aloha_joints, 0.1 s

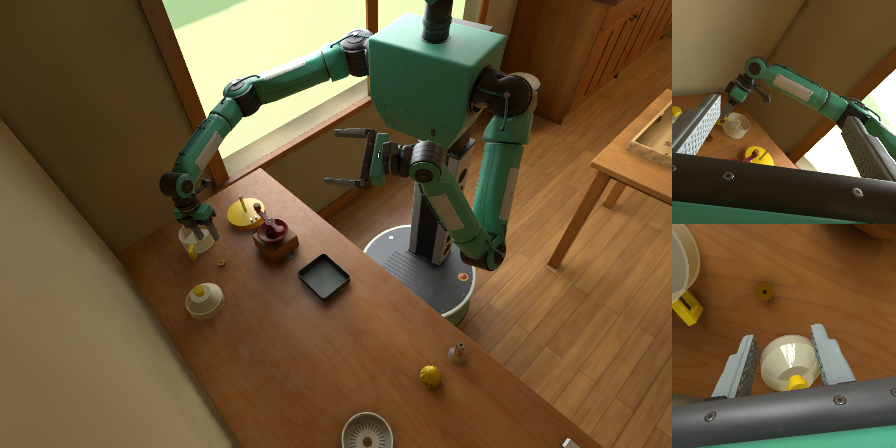R joints 77 40 -85 58 93 -79 -8, 739 -364 164, -1 17 -99, -41 90 16, 48. L joints 39 16 -16 129 -113 67 20, 526 22 521, 40 -91 -7, -82 -39 41, 110. Torso joints 783. Base. Camera 1056 524 1126, -47 -46 -76, -63 77 -8
[0.674, 0.279, -0.287, 2.247, -1.978, 1.171, 0.347, 1.00, 1.336, 0.696, -1.484, 1.007, 1.616, -1.372, -0.139, 0.44, 0.783, 0.000, 0.000, 0.000]

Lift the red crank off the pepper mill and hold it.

[0.677, 0.279, -0.287, 2.246, -1.978, 1.173, 0.349, 1.00, 1.350, 0.711, -1.468, 1.027, 1.629, -1.386, 0.032, 0.44, 0.782, 0.000, 0.000, 0.000]
